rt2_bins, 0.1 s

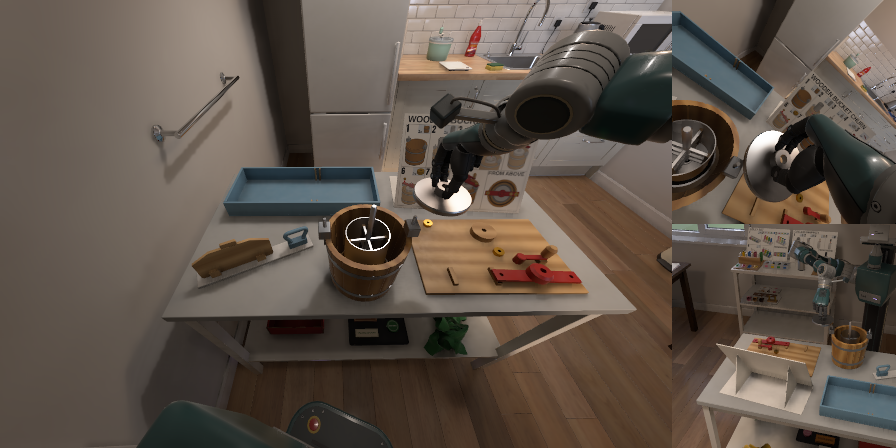R 531 -53 272, -1 -1 -100, 94 34 -1, 23, tips 15 26 124, 24 62 125, 6 65 125, -10 42 56, -22 41 51. Base. Camera 129 24 540, 64 23 -73, 34 -94 0

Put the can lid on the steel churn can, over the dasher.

0 120 138 135 128 128 128 235 128 128 128 128 128 128 128 128 128 128 128 128 128 128 128 128 128 128
